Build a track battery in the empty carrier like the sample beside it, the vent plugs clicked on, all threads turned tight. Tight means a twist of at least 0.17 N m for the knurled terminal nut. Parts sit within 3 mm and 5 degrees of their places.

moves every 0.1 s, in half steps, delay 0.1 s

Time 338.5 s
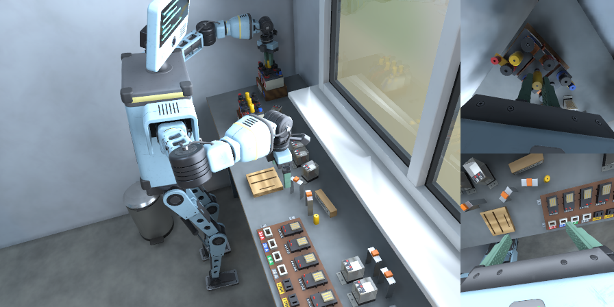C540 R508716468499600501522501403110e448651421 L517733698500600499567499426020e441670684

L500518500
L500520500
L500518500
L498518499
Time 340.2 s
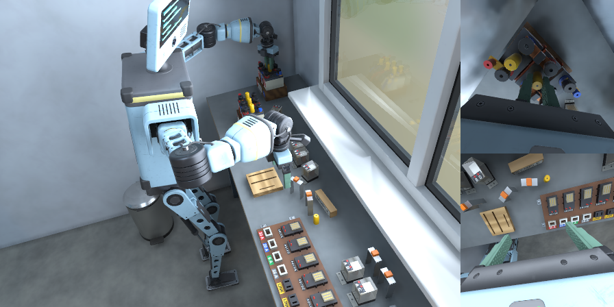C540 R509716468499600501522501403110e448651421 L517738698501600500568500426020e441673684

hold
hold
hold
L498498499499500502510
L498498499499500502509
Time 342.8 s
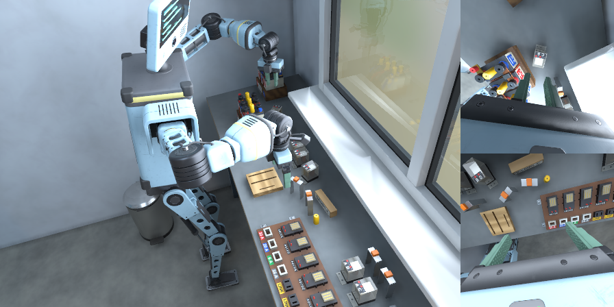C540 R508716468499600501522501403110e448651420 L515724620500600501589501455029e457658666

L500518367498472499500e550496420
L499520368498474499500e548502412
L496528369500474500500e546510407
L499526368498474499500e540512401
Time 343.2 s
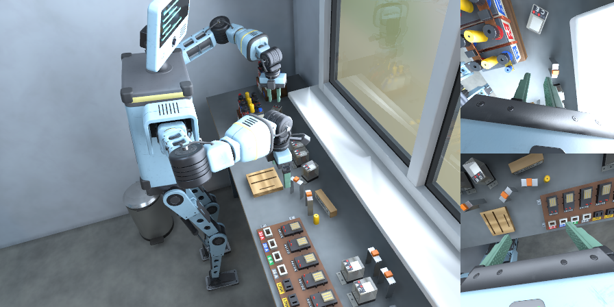C540 R508716468499600501522501403110e448650421 L514728591500600500596501474029e467658646

L498536374499474502500
L500536387498476499500
L499534417498482499500
L500526452500488500500
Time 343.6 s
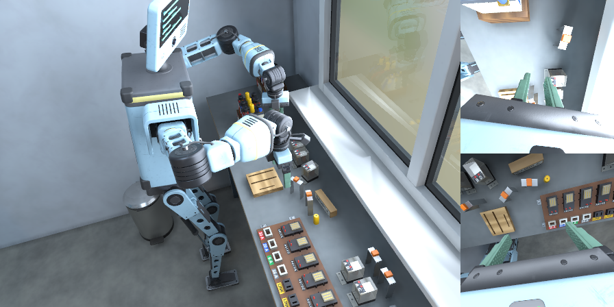C540 R509716468499600501522501403110e448651421 L514735565499600500600501492029e473663627

L500514479
hold
hold
hold
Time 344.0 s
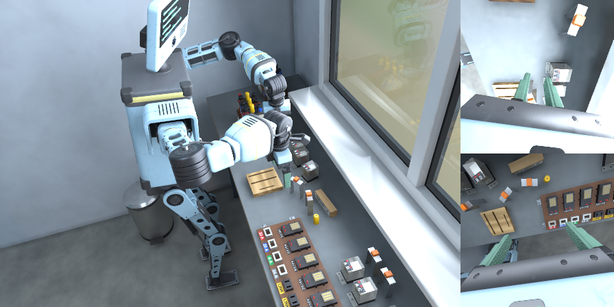C540 R508716468499600501522501403110e448651421 L514738560499600500600501496029e474665624

B500498500
B500496500
B500492500
B500489500
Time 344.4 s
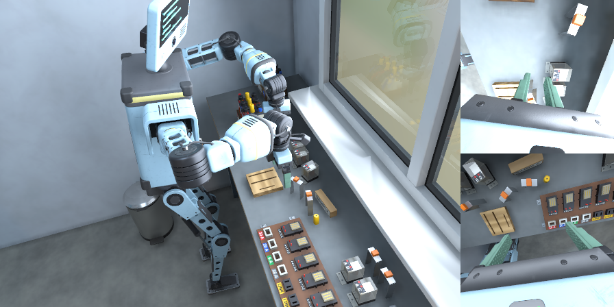C540 R509716467499600501522501403110e449651419 L514738559499600500600501496029e474665622

B500486500
B500483500
B500480500
B500477500
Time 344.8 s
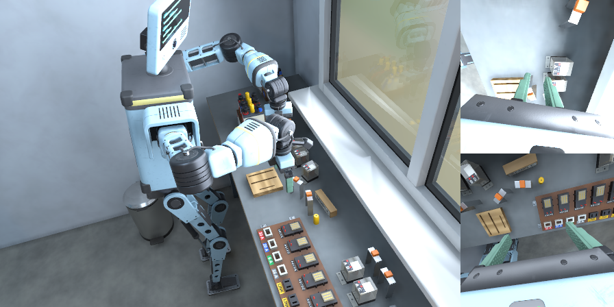C540 R510716462499600501522501403110e450651414 L515738554499600500600501496029e475665618

B500474500
B500472500
B500470500
B500468500
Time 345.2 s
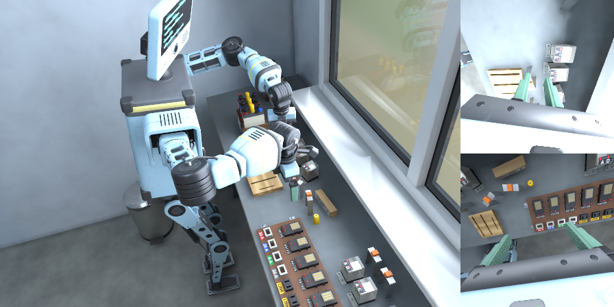C540 R513716449499600501522501403110e453651400 L518738542499600500600501496029e478665604

B500466500
B500465500
B500463500
B500462500
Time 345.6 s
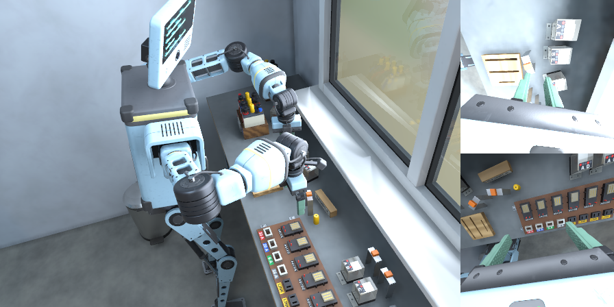C540 R516716435499600501522501403110e456651385 L521738527499600500600501496029e482665589

B500461500
B500461500
B500461500
B499461500
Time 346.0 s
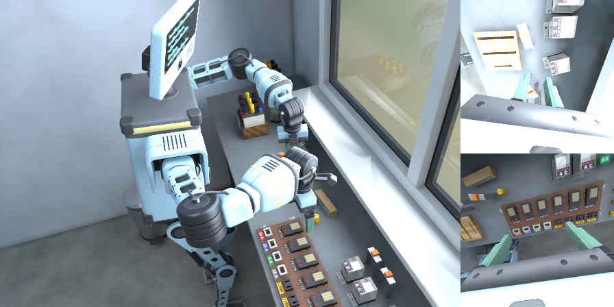C540 R520716418499600501522501403110e460651369 L525738511499600500600501496029e486665572

B499461500
B500461500
B500463500
B500463500
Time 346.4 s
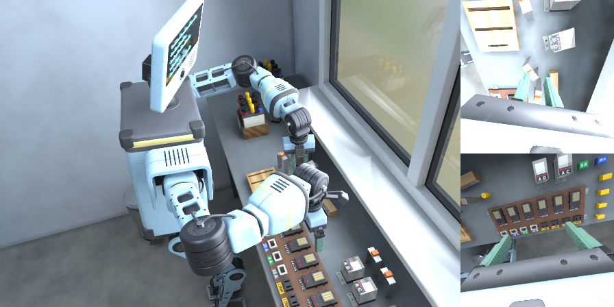C540 R523716404499600501522501403110e463651356 L528738496499600500600501496029e488665560

B500465500
B500466500
B500468500
B500470500
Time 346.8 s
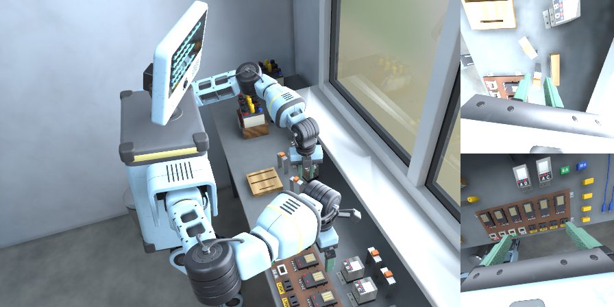C540 R526716389499600501522501403110e466651341 L532738481499600500600501496029e492665545

B500472500
B500475500
B500477500
B500480500
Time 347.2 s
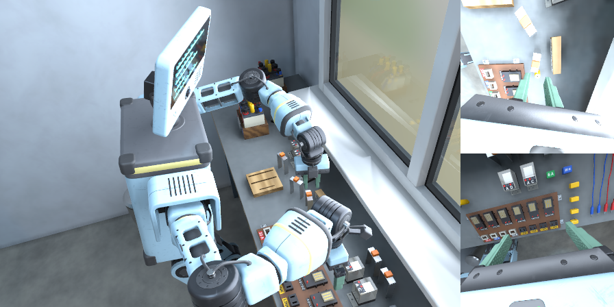C540 R529716377499600501522501403110e469651329 L534738469499600500600501496029e495665533

B500483500
B500486500
L499500502 B500489500
B500492500
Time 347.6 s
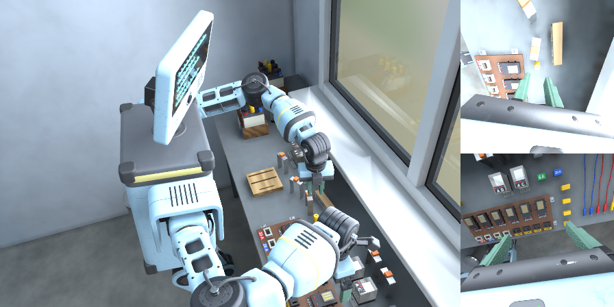C540 R531716369499600501522501403110e471651322 L536738461499600500600501496029e496665525

hold
B500499500
hold
hold
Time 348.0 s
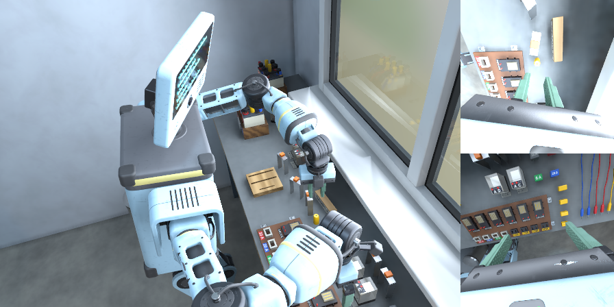C540 R531716367499600501522501403110e471651320 L536738459499600500600501496029e497665523

hold
L501518498500500500503
L501540498
L499570497
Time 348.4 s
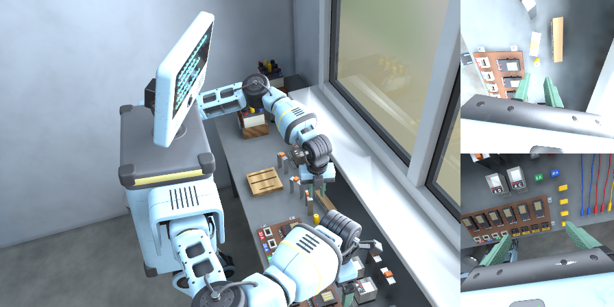C540 R531716367499600501522501403110e471651320 L537741459499600500600501496032e497667523

L500588496
L499578497
L499550497
L500522500
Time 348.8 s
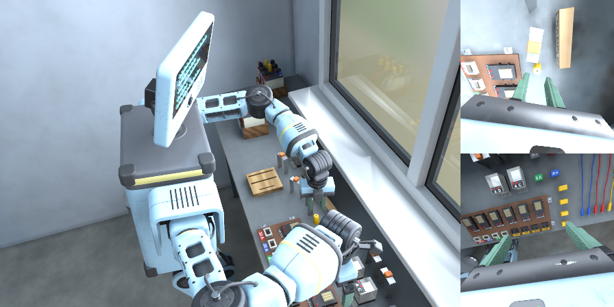C540 R532716367499600501522501403110e471651320 L536755459499600500600501496032e498675521

hold
L500500500
hold
hold
L500508500
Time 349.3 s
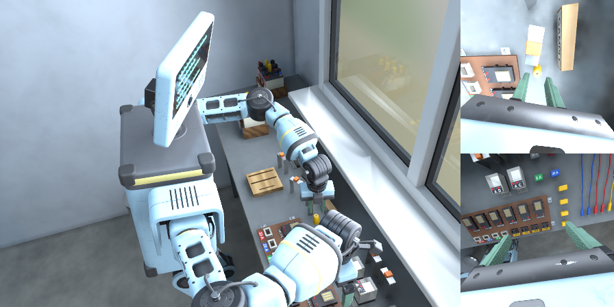C540 R531716367499600501522501403110e471651320 L536758459499600500600501496032e498677520

L500518500
L500530500501502498500
L500540500
L499544502
